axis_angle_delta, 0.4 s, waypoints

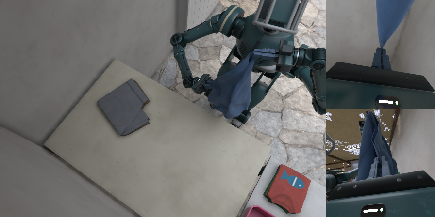R 448 -36 340, 0 71 71, 100 -1 0, 8. L 408 71 668, 42 -89 -16, 90 43 1, 3. Base. Camera 1043 190 1498, -27 -27 -92, -65 76 -4

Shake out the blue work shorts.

right position: 1.0 -4.5 4.0; rotation: -0.89 0.12 -0.43 8.9; gripper: 0.4
left position: 1.3 2.4 -0.5; rotation: 0.43 0.32 0.84 5.8; gripper: 0.3
